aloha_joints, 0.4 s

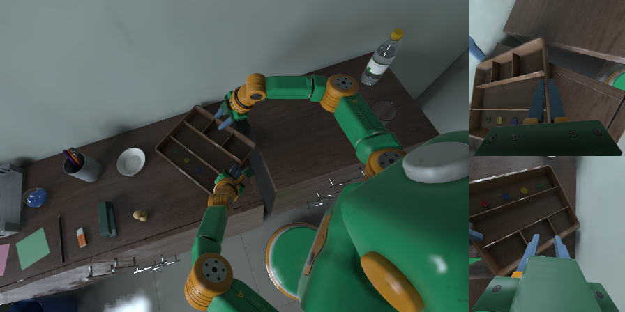R joints 75 54 -71 83 74 -63 -20, 526 -237 108, 53 17 -83, 66 -69 28, 31. L joints 98 -3 -134 78 -58 8 -50, 414 -130 30, 21 -63 -75, -90 18 -40, 8. Torso joints 777. Camera 232 66 784, 26 -29 -92, -88 -46 -10
[1.702, -0.046, -2.337, 1.355, -1.010, 0.146, -0.865, 0.10, 1.308, 0.941, -1.236, 1.454, 1.292, -1.091, -0.343, 0.39, 0.777]

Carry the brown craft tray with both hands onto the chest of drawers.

[1.570, 0.241, -2.100, 1.430, -1.055, 0.362, -1.235, 0.09, 1.308, 0.941, -1.237, 1.456, 1.291, -1.092, -0.341, 0.39, 0.777]
